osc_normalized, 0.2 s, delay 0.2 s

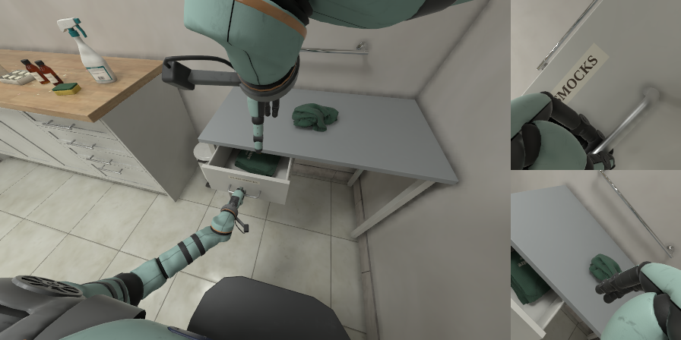R 399 73 525, 0 0 -100, 100 0 0, 81, tips 13 -10 103, 18 89 104, 3 90 105. L 502 190 61, 61 -1 -80, -80 1 -61, 0, tips 13 -36 103, 17 -45 105, 5 -43 105. Base. Head 14 43. Camera 159 23 719, 59 18 -79, 24 -97 -4

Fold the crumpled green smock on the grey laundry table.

[0.000, 0.000, 0.000, 0.000, 0.000, 0.000, -1.00, 0.000, 0.000, 0.000, 0.000, 0.000, 0.000, 0.000, 0.000, 0.000, -0.106, -0.002, 0.001, -0.004, 0.005, 0.008, 0.99, 0.000, 0.000, 0.000, 0.000, 0.000, 0.000, 0.000, 0.000, 0.000, 0.000, 0.000, 0.000, 0.000, 0.000]
